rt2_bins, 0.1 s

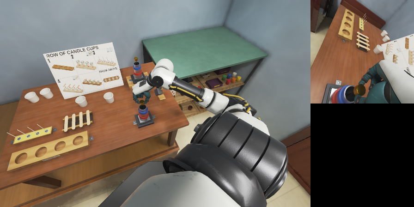R 402 -315 179, -1 0 -100, 73 69 -1, 9, tips 14 30 124, 16 64 126, 7 44 69, -10 40 61, -21 40 55. Base. Head -45 52. Camera 44 -59 721, 44 -43 -79, -70 -71 0

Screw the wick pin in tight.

0 128 128 128 127 127 92 255 128 127 128 128 130 128 128 128 128 128 128 128 128 129 127 128 128 128 128 128
